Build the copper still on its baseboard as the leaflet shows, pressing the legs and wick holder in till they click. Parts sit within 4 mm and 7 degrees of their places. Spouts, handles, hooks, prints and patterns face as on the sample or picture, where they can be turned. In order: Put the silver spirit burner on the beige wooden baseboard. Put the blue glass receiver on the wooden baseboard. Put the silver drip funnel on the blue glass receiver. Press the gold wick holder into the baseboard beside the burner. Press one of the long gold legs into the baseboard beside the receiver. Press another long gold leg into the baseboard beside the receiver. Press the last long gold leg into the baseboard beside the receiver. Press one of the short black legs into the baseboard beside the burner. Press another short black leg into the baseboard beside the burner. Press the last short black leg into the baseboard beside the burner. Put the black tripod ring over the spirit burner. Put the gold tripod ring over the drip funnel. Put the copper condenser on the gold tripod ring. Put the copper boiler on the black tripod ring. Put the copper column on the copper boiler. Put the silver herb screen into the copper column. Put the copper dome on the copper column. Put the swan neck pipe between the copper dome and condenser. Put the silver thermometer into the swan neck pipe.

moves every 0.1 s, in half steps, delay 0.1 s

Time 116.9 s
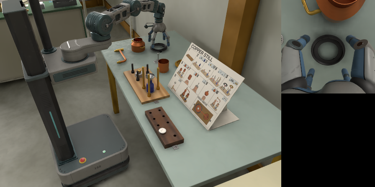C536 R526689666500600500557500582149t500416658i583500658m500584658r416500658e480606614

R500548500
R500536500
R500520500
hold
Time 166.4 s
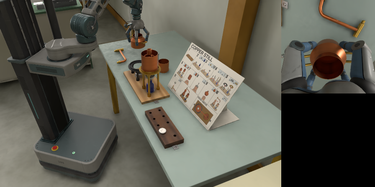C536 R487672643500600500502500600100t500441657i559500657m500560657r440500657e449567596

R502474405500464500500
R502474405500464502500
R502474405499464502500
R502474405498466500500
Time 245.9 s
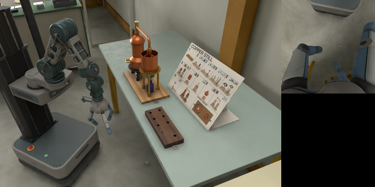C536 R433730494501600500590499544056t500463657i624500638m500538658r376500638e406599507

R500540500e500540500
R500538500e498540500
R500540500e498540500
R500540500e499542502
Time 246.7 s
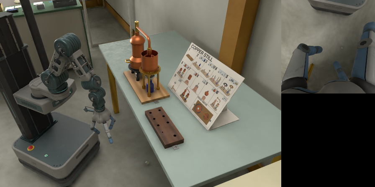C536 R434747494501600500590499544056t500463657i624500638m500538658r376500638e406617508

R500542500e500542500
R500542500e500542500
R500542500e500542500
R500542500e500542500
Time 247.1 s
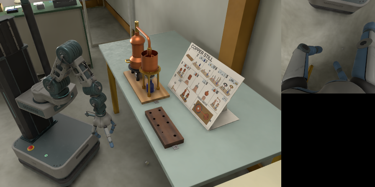C536 R433757494501600500590499544056t500463657i624500638m500538658r376500638e406626508

R500542500e500542500
R500540500e498540500
R500542500e500542500
R500542500e500542500
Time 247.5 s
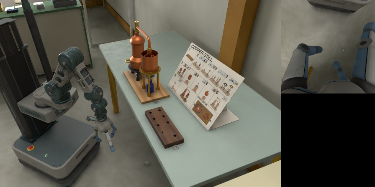C536 R434766494501600500590499544056t500463657i624500638m500538658r376500638e406635508

R500542500e500542500
R500540500e500542500
R500540500e500540500
R500540500e500540500
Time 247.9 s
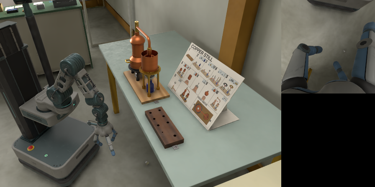C536 R434774494501600500590499544056t500463657i624500638m500538658r376500638e406644508

R500538500e498540500
R500536500e495538503
R500530500e491534504
R498522500e493526504
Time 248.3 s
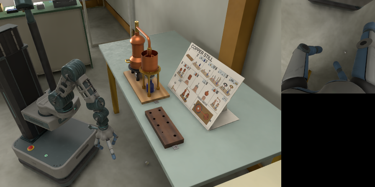C536 R434782494501600500590499544056t500463657i624500638m500538658r376500638e405652508

R500516500e499516502
R500510500e502510500
hold
hold
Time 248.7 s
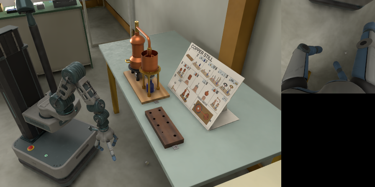C536 R433784494501600500590499544056t500463657i624500638m500538658r376500638e405654508

hold
R500504500
R500510500e502510500
R500522500e500522500
R500534500e498534500
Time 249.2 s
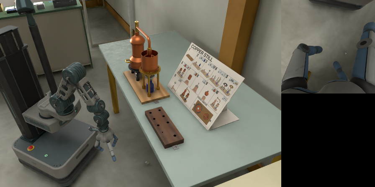C536 R434787494501600500590499544056t500463657i624500638m500538658r376500638e405656508

R500544500e502544500
R500554500e507550496
R500552500e507548496
R500546500e504544499
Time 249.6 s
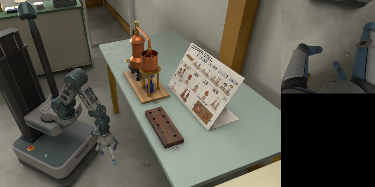C536 R433797494500600500590500544056t500463657i624500638m500538658r376500638e406666508

R500540500e500542500
R500542500e500542500
R500542500e500542500
R500540500e498540500
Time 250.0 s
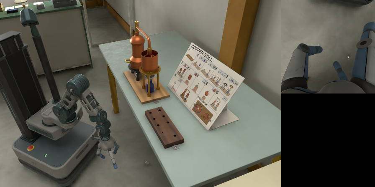C536 R433806495501600500590499544056t500463657i624500638m500538658r376500638e406675508

R500538500e498540500
R500540500e498540500
R500542500e500542500
R500542500e500542500
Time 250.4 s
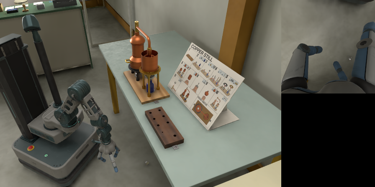C536 R434816494501600500590499544056t500463657i624500638m500538658r376500638e406684508

R500540500e500542500
R500542500e500542500
R500538500e497540503
R500528500e491532504
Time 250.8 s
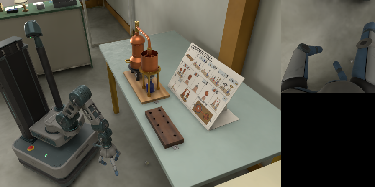C536 R434824494501600500590499544056t500463657i624500638m500538658r376500638e406693508

R500514500e493518504
hold
R500500500
hold
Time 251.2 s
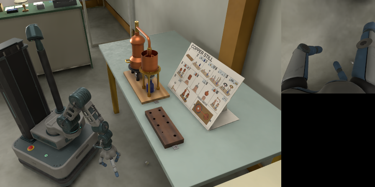C536 R434825494501600500590499544056t500463657i624500638m500538658r376500638e405695508

hold
R517524510
R536546522
R550560529
R557564531
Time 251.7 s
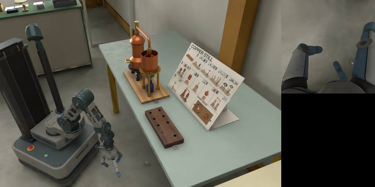C536 R439831497500600500590500544056t500463657i624500638m500538658r376500638e414701509

R560566535
R562562536
R565560538
R567558539
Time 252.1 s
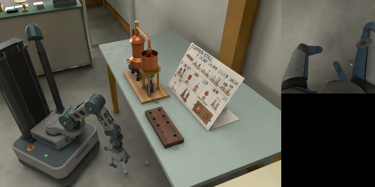C536 R452845505500600500590500544056t500463657i624500638m500538658r376500638e428714514

R567554539
R570550541
R572546542
R574540544
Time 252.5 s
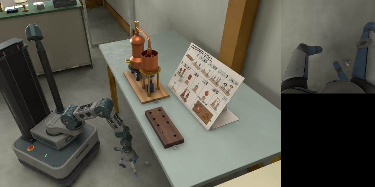C536 R466857514500600500590500544056t500463657i624500638m500538658r376500638e437728521

R577534545
R579530545
R576522543
R570516541
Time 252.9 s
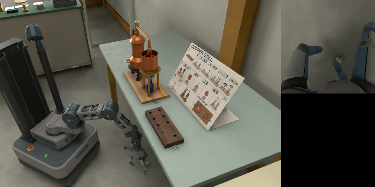C536 R483864523500600500590500544056t500463657i624500638m500538658r376500638e442741529

R558508533
R543504523500500500500
R526500512
hold
